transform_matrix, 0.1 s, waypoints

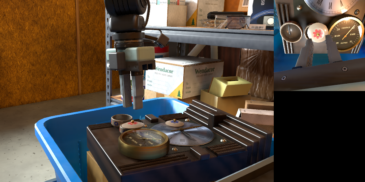R 731 131 697, 0 -11 -99, 0 -99 11, 26. Camera 330 -342 877, 64 73 -24, 76 -65 2
matrix: 1.000 0.000 0.004 0.731 0.000 -0.993 -0.114 0.131 0.004 0.114 -0.993 0.697; gripper: 0.026

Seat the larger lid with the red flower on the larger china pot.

matrix: 1.000 -0.004 0.003 0.731 -0.003 -0.994 -0.112 0.131 0.003 0.112 -0.994 0.693
